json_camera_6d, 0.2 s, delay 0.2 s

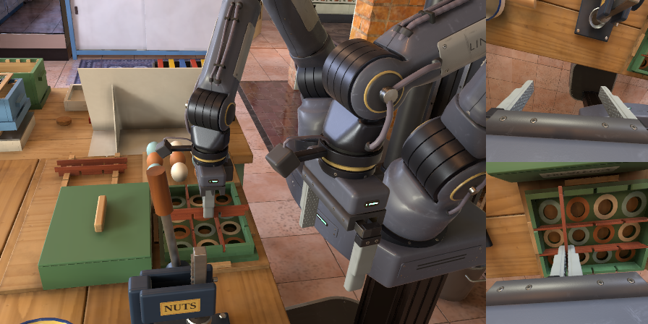R -72 99 891, -6 86 50, -20 -50 84, 3. L 110 108 552, -6 86 50, -33 -49 81, 110. Base. Camera 631, 6 -86 -50
{"right": {"position": [-0.072, 0.099, 0.891], "rotation": [-0.978, 0.045, -0.203, -0.198, -0.503, 0.841], "gripper": 0.003}, "left": {"position": [0.110, 0.108, 0.552], "rotation": [-0.942, 0.118, -0.315, -0.331, -0.491, 0.806], "gripper": 0.110}, "base": [0.000, 0.000, 0.000]}

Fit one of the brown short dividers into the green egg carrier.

{"right": {"position": [-0.072, 0.119, 0.901], "rotation": [-0.978, 0.047, -0.202, -0.198, -0.500, 0.843], "gripper": 0.000}, "left": {"position": [0.110, 0.108, 0.552], "rotation": [-0.942, 0.117, -0.316, -0.331, -0.490, 0.806], "gripper": 0.110}, "base": [0.000, 0.000, 0.000]}
